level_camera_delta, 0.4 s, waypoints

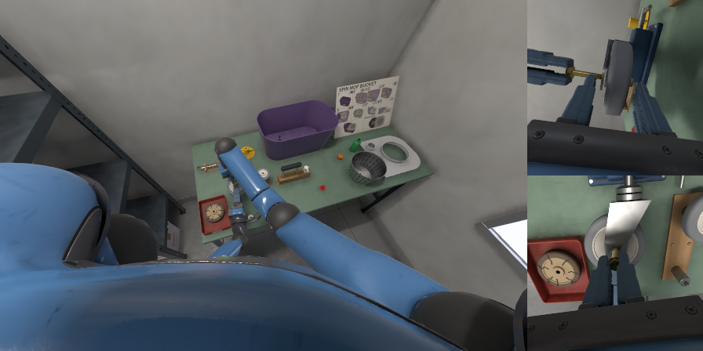R -133 702 409, 0 100 0, 92 0 40, 12. L -128 775 372, -13 0 99, -1 100 0, 47. Base. Camera 853, 0 85 52, 100 0 0

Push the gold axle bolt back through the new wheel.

R500509500500500500488 B500500500
